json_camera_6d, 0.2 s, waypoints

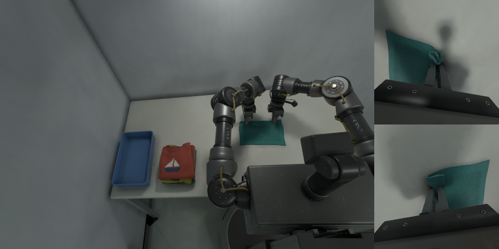R 511 -23 1204, 13 73 67, -7 68 -73, 9. L 355 -17 1227, 13 73 67, 7 -68 73, 7. Base. Camera 1074, -14 -55 -83
{"right": {"position": [0.511, -0.023, 1.204], "rotation": [0.989, -0.046, -0.144, -0.074, 0.681, -0.729], "gripper": 0.009}, "left": {"position": [0.355, -0.017, 1.227], "rotation": [-0.989, 0.052, 0.140, 0.067, -0.681, 0.730], "gripper": 0.007}, "base": [0.000, 0.000, 0.000]}

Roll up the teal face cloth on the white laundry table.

{"right": {"position": [0.512, -0.021, 1.203], "rotation": [0.989, -0.053, -0.139, -0.066, 0.680, -0.730], "gripper": 0.007}, "left": {"position": [0.352, -0.016, 1.228], "rotation": [-0.990, 0.049, 0.135, 0.066, -0.680, 0.730], "gripper": 0.004}, "base": [0.000, 0.000, 0.000]}
